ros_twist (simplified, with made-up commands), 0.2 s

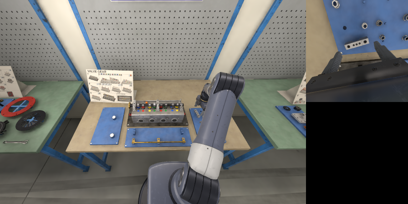R 576 -224 65, -1 1 -100, -98 -21 1, 88. Base. Head 0 48. Camera 21 152 778, 67 0 -74, 0 -100 0

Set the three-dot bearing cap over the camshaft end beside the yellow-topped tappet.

twist: {linear: {x: 0.000, y: -0.006, z: -0.007}, angular: {x: 0.00, y: 0.00, z: 0.00}}
gripper: {position: 0.088}
cmd_vel: {linear: {x: 0.000, y: 0.000}, angular: {z: 0.00}}
head: {pan: 0.00, tilt: 0.00}
